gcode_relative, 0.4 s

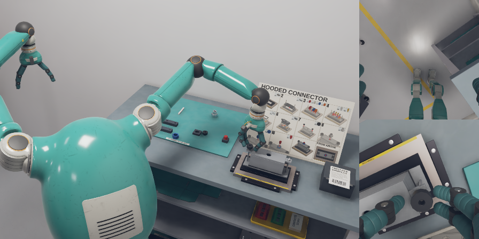R -78 -641 122, 0 1 -100, 95 30 0, 34, tips 0 -26 146, 12 25 147, -12 25 147. L 552 98 273, 0 0 -100, 0 -100 0, 126, tips 0 75 145, 12 -74 147, -12 -74 147. Base. Camera -999 208 1031, 73 -40 -55, -46 -89 4

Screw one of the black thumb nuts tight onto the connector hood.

T1 G91 G1 X1.4 Y-1.0 Z-0.1 A0.0 B-0.4 C46.9 S34.3
